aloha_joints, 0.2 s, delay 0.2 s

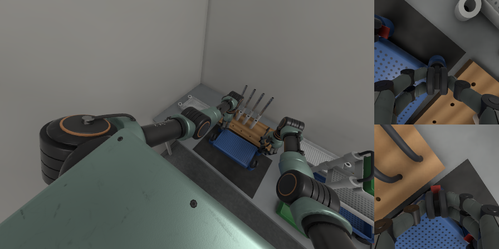R joints 50 -10 31 -7 -82 139, 636 -132 74, 0 0 -100, -65 -76 0, 23, tips 0 -20 145, 12 20 146, -12 21 146. L joints 52 -9 28 -6 -80 -141, 642 140 73, 0 0 -100, 86 51 0, 23, tips 0 21 145, 12 -19 147, -12 -19 146. Torso joints 769. Base. Head 37 55. Camera 112 44 768, 45 35 -82, 61 -79 0
[0.904, -0.161, 0.484, -0.105, -1.395, -2.463, 0.18, 0.000, 0.021, 0.145, 0.012, -0.019, 0.147, -0.012, -0.019, 0.146, 0.870, -0.175, 0.544, -0.115, -1.423, 2.430, 0.18, 0.000, -0.020, 0.145, 0.012, 0.020, 0.146, -0.012, 0.021, 0.146, 0.769, 0.000, 0.000, 0.000, 0.653, 0.960]

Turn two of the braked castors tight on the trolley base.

[0.865, -0.166, 0.593, -0.107, -1.462, -2.602, 0.23, 0.000, 0.025, 0.146, 0.012, -0.023, 0.147, -0.012, -0.023, 0.146, 0.835, -0.178, 0.645, -0.118, -1.487, 2.551, 0.23, 0.000, -0.024, 0.145, 0.012, 0.024, 0.146, -0.012, 0.025, 0.147, 0.769, 0.000, 0.000, 0.000, 0.653, 0.960]
